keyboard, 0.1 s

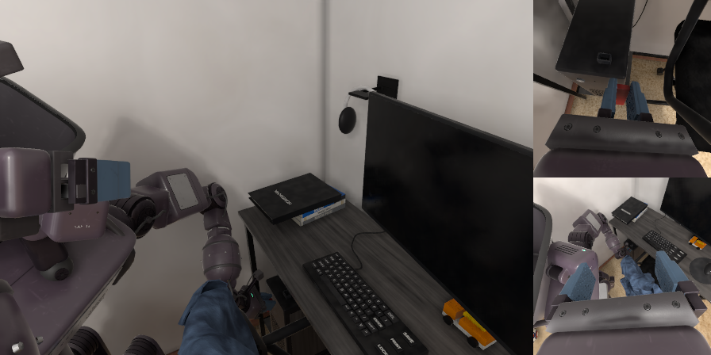R -217 149 306, 24 46 85, 97 -5 -24, 94. L -68 880 758, 72 56 41, 42 13 -90, 19. Camera 1456, -4 47 88, 100 9 0

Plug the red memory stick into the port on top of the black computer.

L> d10 r1 w6 i1 e1 l5 x19
